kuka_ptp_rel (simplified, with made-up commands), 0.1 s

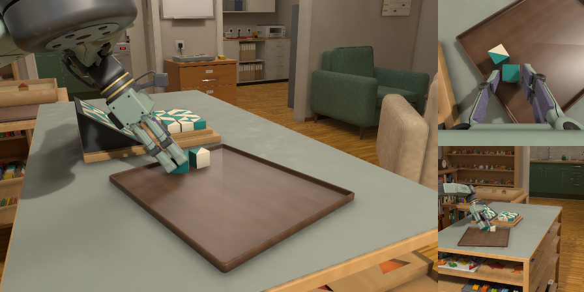R joints 48 108 -88 139 -108 92 115, 647 71 40, 53 -22 -82, -38 -92 0, 45. Torso joints 578. Base. Camera 472 -538 272, 38 86 -33, 91 -41 -2

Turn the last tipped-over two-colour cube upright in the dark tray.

PTP_REL {A1 -0.13, A2 0.01, A3 -0.02, A4 0.03, A5 0.03, A6 0.08, A7 0.15}
GRIP(29.5)
